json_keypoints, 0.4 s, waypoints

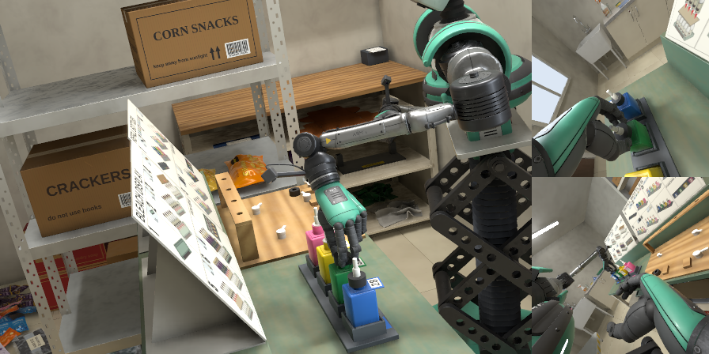R 198 -5 183, -59 80 -1, 80 59 -1, 51, tips 15 14 124, 24 80 126, 6 80 125, -10 40 66, -21 39 60. L 337 603 127, 0 1 -100, 53 -85 -1, 24, tips 17 -26 124, 24 -64 125, 5 -66 125, -10 -40 59, -21 -40 54. Base. Camera 201 1676 707, 22 -91 -34, -97 -17 -17
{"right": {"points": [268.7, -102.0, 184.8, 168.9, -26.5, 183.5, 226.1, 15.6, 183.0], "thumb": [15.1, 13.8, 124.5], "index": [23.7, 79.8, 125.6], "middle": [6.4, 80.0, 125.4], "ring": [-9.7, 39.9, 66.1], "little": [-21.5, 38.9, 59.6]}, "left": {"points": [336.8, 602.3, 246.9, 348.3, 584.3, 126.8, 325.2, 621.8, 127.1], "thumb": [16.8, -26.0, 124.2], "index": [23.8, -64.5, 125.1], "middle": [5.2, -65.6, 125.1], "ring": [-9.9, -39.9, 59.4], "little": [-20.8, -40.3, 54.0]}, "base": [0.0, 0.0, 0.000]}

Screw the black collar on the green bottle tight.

{"right": {"points": [268.4, -102.1, 184.9, 168.7, -26.5, 183.5, 225.8, 15.6, 183.1], "thumb": [15.4, 13.4, 124.5], "index": [23.7, 80.0, 125.6], "middle": [5.9, 79.4, 125.4], "ring": [-9.7, 40.0, 66.1], "little": [-21.4, 39.2, 59.8]}, "left": {"points": [335.5, 602.9, 247.2, 331.5, 590.8, 127.0, 340.7, 618.1, 127.4], "thumb": [16.8, -55.0, 114.2], "index": [21.8, -50.5, 120.1], "middle": [5.2, -51.6, 119.1], "ring": [-10.5, -41.5, 56.8], "little": [-21.2, -41.3, 51.7]}, "base": [0.0, -0.2, 0.000]}
